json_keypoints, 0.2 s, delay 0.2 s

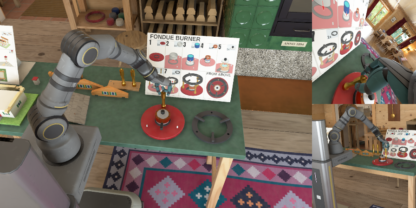R 408 -318 110, 0 -1 -100, -6 -100 1, 14, tips 12 21 104, 13 58 106, 5 37 59. Base. Camera -402 -422 936, 66 12 -74, 14 -99 -3
{"arm": {"points": [408.0, -317.6, 230.0, 409.3, -301.4, 109.9, 407.3, -335.3, 110.1], "thumb": [12.3, 20.6, 104.2], "index": [13.0, 57.6, 105.8], "middle": [5.4, 36.6, 58.8]}, "base": [0.0, 0.0, 0.000]}

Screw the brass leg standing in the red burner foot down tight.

{"arm": {"points": [407.3, -316.4, 229.5, 404.0, -307.4, 109.4, 410.6, -326.3, 109.5], "thumb": [13.3, 28.8, 102.6], "index": [14.0, 47.5, 102.9], "middle": [5.4, 36.4, 59.5]}}
